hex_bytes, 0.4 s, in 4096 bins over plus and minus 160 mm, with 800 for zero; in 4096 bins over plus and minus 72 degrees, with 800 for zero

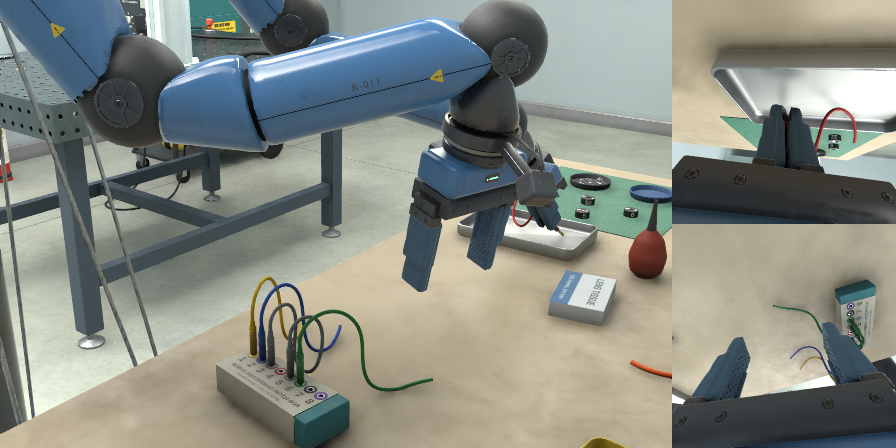R 113 311 710, -12 98 17, -81 0 -59, 78. L 340 435 1175, 48 79 39, -63 0 78, 7. Base. Camera 482, 0 36 93, 100 0 0

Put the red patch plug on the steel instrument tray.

8008008008008008002BD8DB80386D800800800FFF800800800
